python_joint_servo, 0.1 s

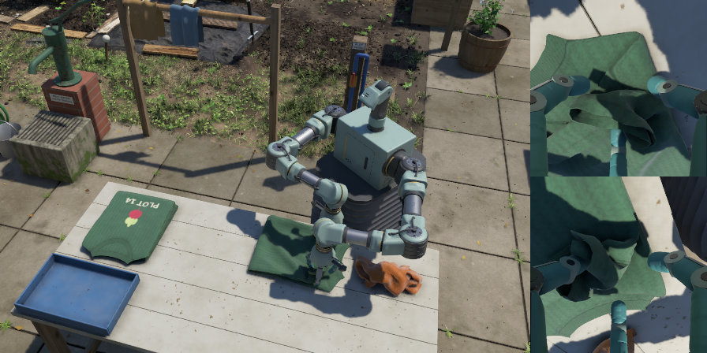R joints 93 -7 -92 100 -120 104 96, 353 132 40, -1 0 -100, -93 37 1, 66, tips 0 -41 147, 35 21 147, -35 20 147. L joints 97 46 -99 102 -118 102 62, 500 248 39, 0 0 -100, 79 62 0, 65, tips 0 41 147, 35 -20 146, -35 -20 147. Torso joints 248. Base. Camera 1313 986 1523, -44 -59 -68, -80 60 1
right.servo_j([1.632, -0.114, -1.613, 1.747, -2.093, 1.821, 1.669])
right.gripper.move(0.066)
right.move_thumb(0.000, -0.041, 0.147)
right.move_index(0.035, 0.021, 0.147)
right.move_middle(-0.035, 0.020, 0.147)
left.servo_j([1.693, 0.799, -1.734, 1.781, -2.062, 1.784, 1.084])
left.gripper.move(0.065)
left.move_thumb(0.000, 0.041, 0.147)
left.move_index(0.035, -0.020, 0.146)
left.move_middle(-0.035, -0.020, 0.147)
torso.move(0.248)
base.move(0.000, 0.000, 0.000)

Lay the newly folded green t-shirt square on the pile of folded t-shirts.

right.servo_j([1.629, -0.154, -1.608, 1.736, -2.097, 1.827, 1.696])
right.move_thumb(0.000, -0.040, 0.147)
right.move_index(0.036, 0.021, 0.147)
left.servo_j([1.700, 0.845, -1.739, 1.816, -2.064, 1.786, 1.073])
left.move_index(0.036, -0.020, 0.146)
left.move_middle(-0.036, -0.020, 0.147)
